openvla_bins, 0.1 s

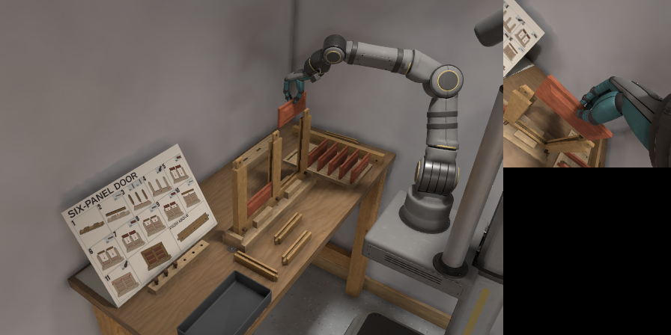R 129 -213 1366, -5 81 58, -81 -37 45, 4, tips 12 30 104, 19 47 105, 4 47 105. Base. Camera 979, 0 -83 -56

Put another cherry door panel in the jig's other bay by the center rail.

128 132 131 128 128 128 0 128 128 128 128 128 128 128 128 128 128 128 128
